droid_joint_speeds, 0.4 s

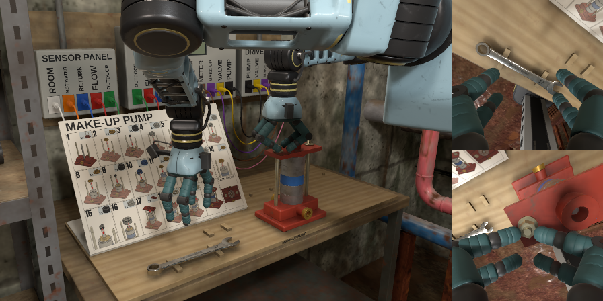R joints 80 19 -91 107 -101 88 36, 374 6 199, 0 0 -100, -61 -79 0, 12, tips 19 -14 109, 19 14 109, -19 14 109, -19 -14 109. L joints 99 52 -126 107 -94 60 -19, 438 239 122, 1 -1 -100, 29 -96 1, 68, tips 18 43 131, 19 -42 131, -19 -42 131, -19 42 131. Torso joints 793. Base. Camera -110 757 464, 63 -73 -28, -76 -65 0

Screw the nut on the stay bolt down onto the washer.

[0.00, 0.00, 0.00, 0.00, 0.01, 0.01, -0.13, 0.89, 0.000, 0.000, 0.000, 0.000, 0.000, 0.000, 0.000, 0.000, 0.000, 0.000, 0.000, 0.000, 0.00, 0.00, 0.00, 0.00, 0.00, 0.00, 0.00, 0.39, 0.000, 0.000, 0.000, 0.000, 0.000, 0.000, 0.000, 0.000, 0.000, 0.000, 0.000, 0.000, 0.000, 0.000, 0.000, 0.000]
